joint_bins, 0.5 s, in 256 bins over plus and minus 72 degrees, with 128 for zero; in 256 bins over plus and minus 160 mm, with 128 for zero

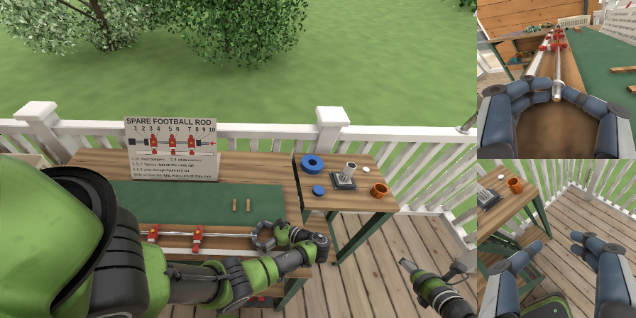R joints 27 -11 132 46 -85 75, 500 -330 185, 68 -22 -70, -31 -95 0, 42, tips 0 -30 145, 12 29 147, -12 29 146. L joints -36 19 56 -66 -108 -160, 422 155 48, -48 85 -21, 87 44 -22, 13, tips 0 15 128, 12 -15 130, -12 -16 131. Torso joints 630. Base. Head 29 47. Camera 102 37 837, 60 33 -73, 48 -88 0

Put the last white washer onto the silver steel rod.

128 128 128 128 128 128 86 128 128 128 128 128 128 128 128 128 129 126 130 128 128 127 0 128 128 128 128 128 128 128 128 128 128 128 128 128 128 128
